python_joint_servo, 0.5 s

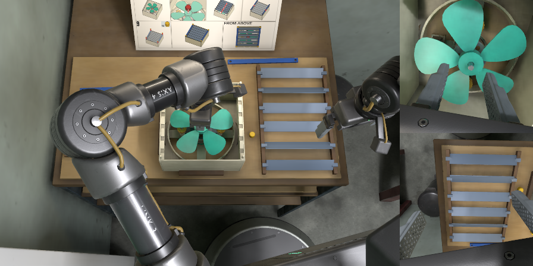R joints 151 16 -121 132 -43 36 -155, 355 -126 256, 0 0 -100, 0 100 0, 110. L joints 118 21 -115 109 -68 20 -112, 496 159 135, 0 0 -100, -95 32 0, 44. Torso joints 725. Base. Camera 168 260 1045, 30 -9 -95, -25 -97 1
right.servo_j([2.631, 0.287, -2.114, 2.304, -0.746, 0.637, -2.708])
right.gripper.move(0.110)
left.servo_j([2.058, 0.364, -2.013, 1.905, -1.178, 0.346, -1.963])
left.gripper.move(0.044)
torso.move(0.725)
base.move(0.000, 0.000, 0.000)

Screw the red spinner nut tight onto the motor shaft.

left.servo_j([2.066, 0.317, -2.014, 1.712, -1.227, 0.427, -1.032])
